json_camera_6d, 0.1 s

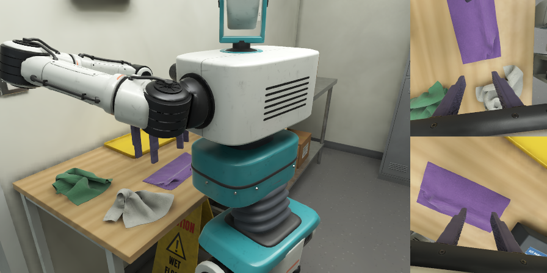R -83 20 1099, 1 92 38, 25 -37 89, 53. L -189 64 940, 0 92 39, 84 21 -51, 59. Base. Camera 536, -1 -92 -38
{"right": {"position": [-0.083, 0.020, 1.099], "rotation": [-0.968, -0.090, 0.236, 0.252, -0.373, 0.893], "gripper": 0.053}, "left": {"position": [-0.189, 0.064, 0.940], "rotation": [0.550, -0.324, 0.770, 0.835, 0.208, -0.509], "gripper": 0.059}, "base": [0.000, 0.000, 0.000]}

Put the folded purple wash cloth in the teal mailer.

{"right": {"position": [-0.089, 0.017, 1.094], "rotation": [-0.928, -0.137, 0.347, 0.373, -0.358, 0.856], "gripper": 0.056}, "left": {"position": [-0.194, 0.058, 0.936], "rotation": [0.542, -0.325, 0.775, 0.841, 0.206, -0.501], "gripper": 0.059}, "base": [0.000, 0.000, 0.000]}
